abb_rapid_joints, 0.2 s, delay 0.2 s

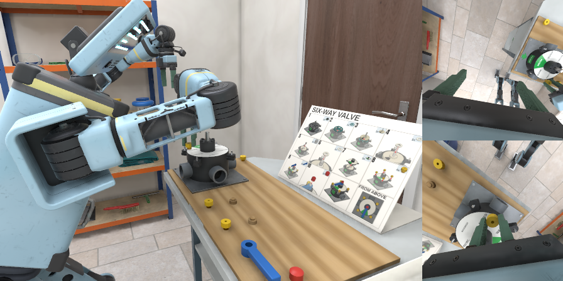R joints 130 12 -86 98 103 -94 -135, 438 10 161, -1 0 -100, -66 75 0, 25. L joints 154 48 -93 85 -67 115 -138, 489 317 346, 0 0 -100, 0 -100 0, 110. Torso joints 388. Base. Camera 59 -871 442, 45 85 -28, 88 -48 -3
T_ROB_R: MoveAbsJ [130.1,12.4,-86.3,98.1,102.6,-94.4,-134.9], vmax, fine, tool0;
T_ROB_R: g_MoveTo 24.8;
T_ROB_L: MoveAbsJ [154.4,47.9,-93.0,85.0,-66.6,115.2,-138.1], vmax, fine, tool0;
T_ROB_L: g_MoveTo 110.0;
Set_torso [388.0];
Set_base [0.0,0.0,0.0];

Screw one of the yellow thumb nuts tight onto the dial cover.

T_ROB_R: MoveAbsJ [130.0,-0.3,-86.9,83.3,101.4,-93.8,-141.0], vmax, fine, tool0;
T_ROB_R: g_MoveTo 0.9;
T_ROB_L: MoveAbsJ [154.5,47.8,-92.9,85.0,-66.6,115.3,-138.0], vmax, fine, tool0;
Set_torso [387.1];
